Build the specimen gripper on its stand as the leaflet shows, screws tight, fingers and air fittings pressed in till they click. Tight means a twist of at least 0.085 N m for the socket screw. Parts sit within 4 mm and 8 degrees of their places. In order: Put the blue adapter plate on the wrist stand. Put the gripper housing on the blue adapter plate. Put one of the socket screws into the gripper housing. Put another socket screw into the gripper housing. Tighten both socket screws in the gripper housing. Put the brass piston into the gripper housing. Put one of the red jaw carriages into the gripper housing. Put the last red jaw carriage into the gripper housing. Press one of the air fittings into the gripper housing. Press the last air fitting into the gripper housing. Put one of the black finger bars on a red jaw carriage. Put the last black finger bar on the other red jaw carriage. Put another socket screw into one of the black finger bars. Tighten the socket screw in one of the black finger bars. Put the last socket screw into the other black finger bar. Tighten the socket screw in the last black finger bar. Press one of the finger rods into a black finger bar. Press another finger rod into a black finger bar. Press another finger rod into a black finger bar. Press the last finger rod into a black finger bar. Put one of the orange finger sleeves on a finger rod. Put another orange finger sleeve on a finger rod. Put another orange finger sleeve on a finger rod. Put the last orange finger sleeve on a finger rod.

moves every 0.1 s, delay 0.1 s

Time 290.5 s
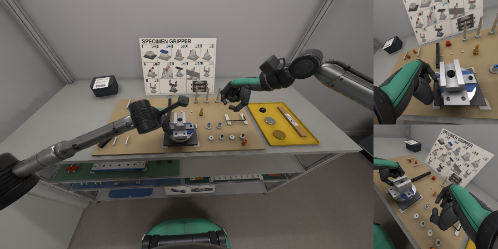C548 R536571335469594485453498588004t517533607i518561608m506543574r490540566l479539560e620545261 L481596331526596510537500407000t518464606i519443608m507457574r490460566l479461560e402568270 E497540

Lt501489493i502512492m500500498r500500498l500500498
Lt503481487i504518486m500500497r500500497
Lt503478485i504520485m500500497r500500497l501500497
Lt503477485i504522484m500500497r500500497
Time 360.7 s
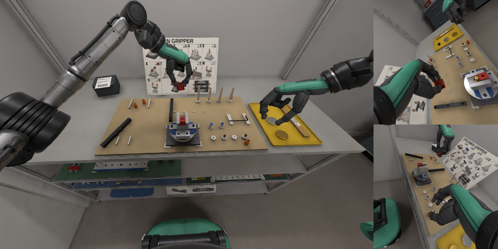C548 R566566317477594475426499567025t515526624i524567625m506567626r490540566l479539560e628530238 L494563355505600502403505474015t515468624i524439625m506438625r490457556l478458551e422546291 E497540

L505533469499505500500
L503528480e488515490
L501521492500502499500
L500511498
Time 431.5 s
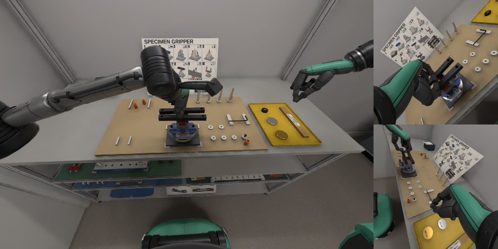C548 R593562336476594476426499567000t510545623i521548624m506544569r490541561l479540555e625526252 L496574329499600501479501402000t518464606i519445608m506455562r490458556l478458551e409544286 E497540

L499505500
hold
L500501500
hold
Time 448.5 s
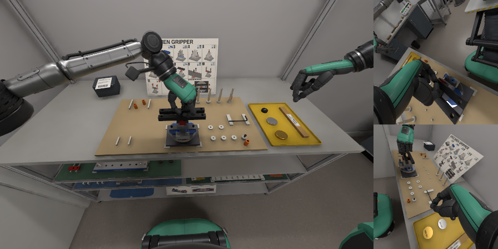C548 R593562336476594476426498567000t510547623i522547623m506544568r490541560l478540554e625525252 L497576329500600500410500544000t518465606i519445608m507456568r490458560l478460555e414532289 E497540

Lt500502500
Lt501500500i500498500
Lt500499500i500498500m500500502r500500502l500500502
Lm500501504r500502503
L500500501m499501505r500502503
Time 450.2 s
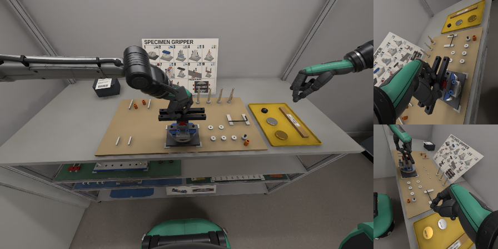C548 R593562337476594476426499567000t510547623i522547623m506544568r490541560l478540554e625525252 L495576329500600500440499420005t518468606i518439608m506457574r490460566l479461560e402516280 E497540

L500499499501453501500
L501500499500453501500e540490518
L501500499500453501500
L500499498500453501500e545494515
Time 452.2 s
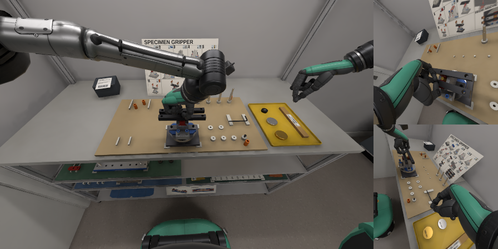C548 R593562337476594476426498567000t509547623i521547623m506544568r490541560l478540554e624525252 L495576328499600499565500424000t517464606i521446608m506457569r490460561l478460555e432507290 E497540

L500501501499552500500
L500502501500553500500t503484491i502514491r500499499l501500499e456508483
L500502500500553500500
L500502500499551500500t503483489i503515490m500500499r500499499
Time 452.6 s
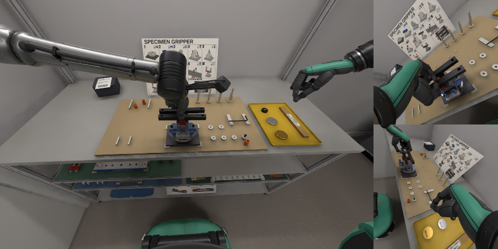C548 R593562336476594476426498567000t509547623i521547623m506544568r490541560l478540554e625525252 L496575329499600500493499400000t517464606i519445608m506456567r490459560l478460554e413508284 E497540

L500502500499547499500e474514487
L500502500500544499500
L500502500500543499500t503482488i503516489m500500499r500500499l500499499
L501502500499542499500
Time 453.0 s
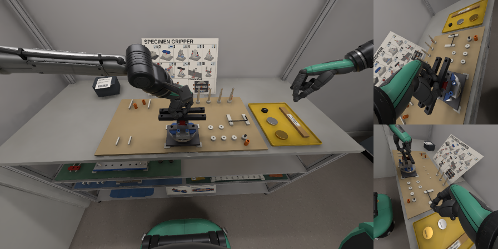C548 R593562336476594476426498567000t509547623i521547623m506544568r490541560l478540554e625525252 L496575329499600500430499429000t517464606i519445608m506456566r490458559l479460554e402514279 E497540

L501502501499544499500t504481487i504517488e503531509
L501502500499547500500
L501502500499549500500t504479486i504518487m500500499r499499499l500500499
L501502500499551499500
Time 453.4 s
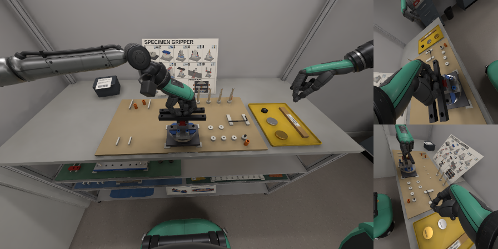C548 R593562337476594476426498567000t509547623i521547623m506544568r490541560l478540554e625525252 L497576329499600500401499486000t518464607i519445608m506456565r490458558l479459553e403525283 E497540

L501501500499543499500
L500502499499523499500t504478485i505519486r500500499
L499502500500507500500t502487492i502512493
Lt500499499i500501499r500500501
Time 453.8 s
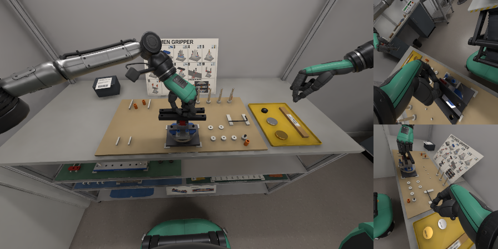C548 R593562337476594476426499567000t509547623i521547623m506544568r490541560l478540554e625525252 L497576329501600500409500542000t518464607i519445608m506456564r490457557l478459552e413531289 E497540

L498502501t500501500i500499500r500500501
L498502501499501500500t500502500i499498500
Lt500503500i500498500
Lt500504500i500497500
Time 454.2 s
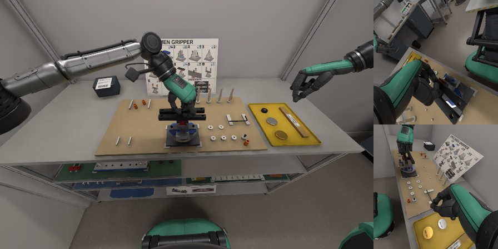C548 R593562337476594476426498567000t509547623i521547623m506544568r490541560l478540554e625525252 L497576329500600500410500543000t518465606i519444608m506456564r490458558l478459552e414532289 E497540

Lt500502500i500497500
Li499497500
Li499497500m500500502r500501501l500500502
L500499501m500501506r500500502
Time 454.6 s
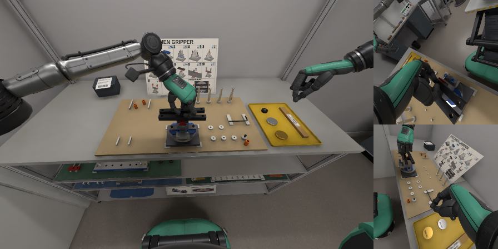C548 R593562337476594476426499567000t509547623i521547623m506544568r490541560l478540554e625525252 L497576329500600500410500544005t517468606i518441608m506456564r490458558l478459552e414532289 E497540

Lt500499500i500499500m500501507r500500502l501503503
L499500500500491500500m500500506r500500502l501502503
L499500500500473500500r500503504l500500503e479492489
Rt501498501 L498500500501459500500m500500502r500502504l500500503
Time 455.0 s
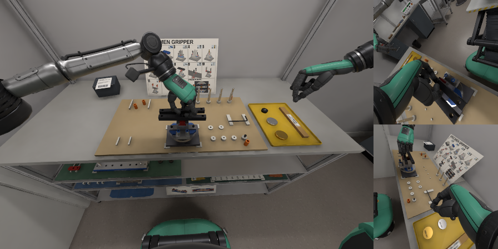C548 R593562337476594476426498567000t509547623i521547623m506544568r490541560l478540554e625525252 L496576329500600500408500539005t517467606i518438608m506457571r490458560l479461555e413532288 E497540

Rt501498500 L498499499501454500500m500500502
Ri501501501 L499499498501454499500r500500502l500500502e478479483
L499499499501456499500r500500502
L499499499500458499500l501500501
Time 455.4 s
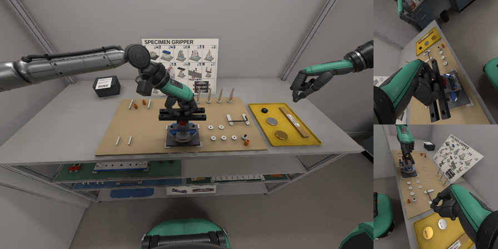C548 R593562337476594476426499567000t509547623i522547623m506544568r490541560l478540554e625525252 L496576330499600500403499476004t518467606i518438608m506457574r490460565l478461558e402525281 E497540

Ri500501500 L500499498500458499500
Rt502499501 L500500498501458500500e507492503
Rt502503500i500498499m500500498r500500499l500500499 L500500499501456500500
Rt502500501i500501501m500500499 L500499499500454500500
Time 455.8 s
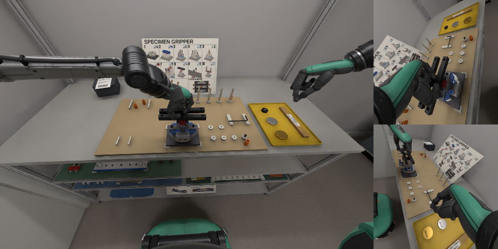C548 R593562336476594476426498567000t509546623i522547623m506544568r490541560l478540554e625525252 L495576329500600500435500424004t518467606i518438608m506457574r490460566l479461559e401517279 E497540

Rl501500500 L500499499500453501500
Ri499501500m500500501r500500501 L500500499501453501500e536489518
L501499499501453501500
L501499498500454501500e544489516
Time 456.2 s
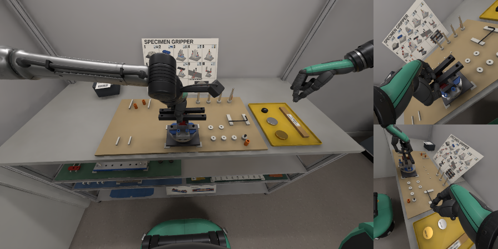C548 R593562336476594476426499567000t510547623i522548623m506544567r490541560l479540554e625525252 L495576328500600500499500400004t518467606i518438608m506457574r490460566l479461559e412514285 E497540

L501500498499454501500
L501500499500453501500e544499512
L501500499500453501500e544499509
Re500500500 L501500498499457501500t500498500i500503500e540490503
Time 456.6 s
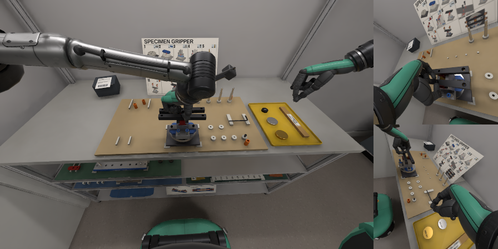C548 R593562336476594476426499567000t510547623i521548623m506544568r490541560l479540554e625525252 L496576328500600500563500422004t518467606i518438608m506457574r490460566l479461559e429512291 E497540

L500500498499473501500t500496500i500505500
L499499499
Lt500497500i501505500
Lt500503500i501505500
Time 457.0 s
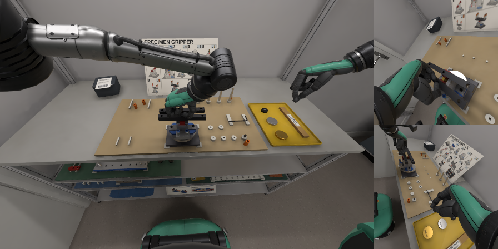C548 R593562336476594476426499567000t510547623i521548623m506544568r490541560l479540554e624525252 L496576328499600500589500454000t518464606i518442608m506457574r490460566l479461559e440510292 E497540

L499500500t500503500i500501500
Lt500497498i500503498m500500499r500499499l500500499
Li500501498m500500498r500499498
L500500499500504500500i500503498l500500498
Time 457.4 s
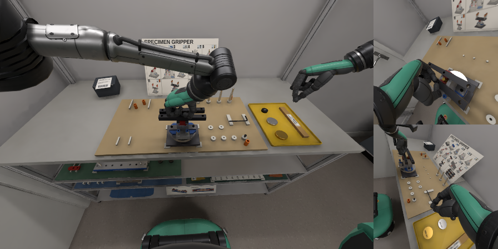C548 R593562336476594476426499567000t510547623i521548623m506544568r490541560l479540554e625525252 L496576328499600499589500454000t518466606i519445608m506457574r490460566l479461559e440510292 E497540

L499500500500521500500m500500498r500500498e487492496
Rt501499500 L499500501500540500500
L499500501499549500500
Ri501500500 L499500501499551500500i501503499e457497488
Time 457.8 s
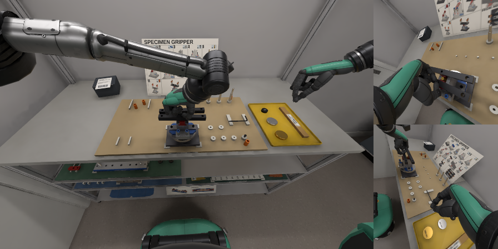C548 R593562337476594476426498567000t509547623i521548623m506544568r490541560l479540554e624525252 L495576328499600500570500429000t518465606i519445607m506457571r490460563l479461557e433507291 E497540

L499500501499552500500
L500501501500552499500e453506483
L500501501500552499500
L500501500499552499500e463513483
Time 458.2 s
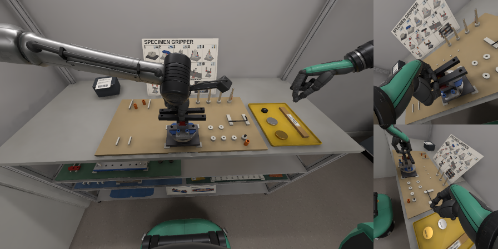C548 R593562337476594476426498567000t509547623i522548623m506544568r490541560l479540554e625525252 L496576329499600500501500400000t517465606i519445607m506457571r490460563l479461557e415508285 E497540

Rt502500500i499500500 L501501501499549499500
L501501501500545499500
Rt502500501 L500501501500543499500
L501501500500542499500
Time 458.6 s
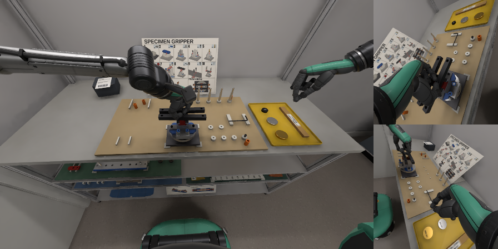C548 R593562336476594476426498567000t510547623i522548623m506544568r490541560l479540554e625525252 L496576329499600500434499425000t517465606i519445607m506457571r490460563l479461557e403513279 E497540

L501501501499542499500e499534507
Rt502500500 L501501501499545500500e508541513
L501501500499548500500
L501501499499550500500t501496498i500504498
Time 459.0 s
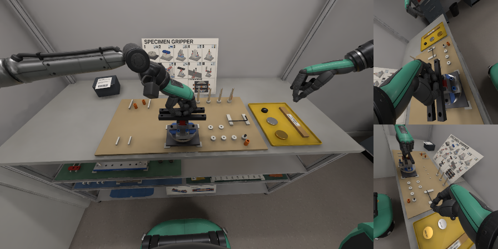C548 R593562336476594476426498567000t509546624i521548623m506544568r490541560l479540554e625525252 L497576329499600501402499479000t517464606i519445608m506457571r490460563l479461557e402526282 E497540

L501501499498548499500
L501501499498531499500
L500501500499512500500
L499501500t500499500i500501500
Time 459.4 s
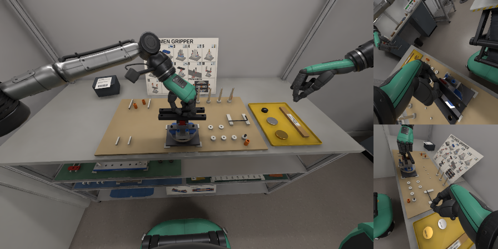C548 R593562336476594476426499567000t509547623i521548623m506544568r490541560l479540554e625525251 L497576329501600500409501541000t518465606i519445607m506457571r490460563l479461557e413533288 E497540

L498501500t500501500i500499500
L498501501t500502500i500498500
Lt500503500i500498500
L499501500t500503500i500497500
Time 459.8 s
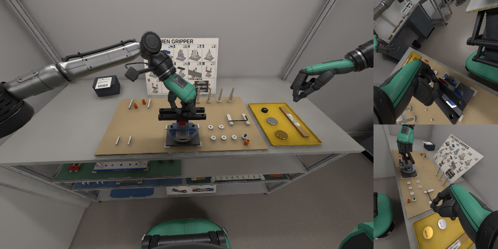C548 R593562336476594476426498567000t509547623i521548623m506544568r490541560l479540554e625525252 L497576329500600500410500543000t518465606i519444607m506457571r490460563l479461557e414533289 E497540

L499500499500501500500t500501500
hold
Lt500499500
L500500500500497500500
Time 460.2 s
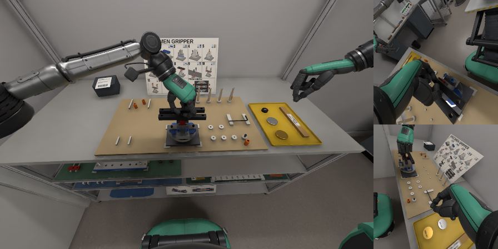C548 R593562336476594476426499567000t509547623i521548623m506544568r490541560l479540554e625525252 L496576329500600500410500543004t518467606i519441607m506457571r490460563l479461557e414533289 E497540

L500500500500480500500e485494492
L499500500500463500500i500498500m500500501r500500501l500500501
L498499499501455499500i499498500m500500502r500500502
L498499499501454499500m500500502l500500502e474482482
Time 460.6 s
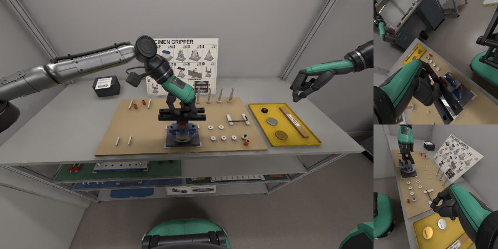C548 R593562337476594476426498567000t509547623i521548623m506544568r490541560l479540554e625525252 L496577329500600500401500517003t518467606i519441607m506457571r490460563l479461557e408532286 E497540

L499499499500455499500m500500502
L500499499500456499500r500500501
L500499498501456500500
L499499498501456500500e505481500
